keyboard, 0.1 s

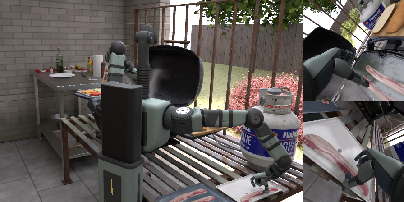R 549 750 1269, 0 100 0, -46 0 89, 31, tips 13 9 91, 13 69 92, 5 36 62, -8 34 55. L -59 330 1801, 17 98 6, -95 18 -26, 81, tips 13 10 103, 18 -89 104, 3 -89 105, -11 -90 102. Base. Camera 772, 1 24 97, 100 -2 0

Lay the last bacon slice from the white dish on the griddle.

R> f4
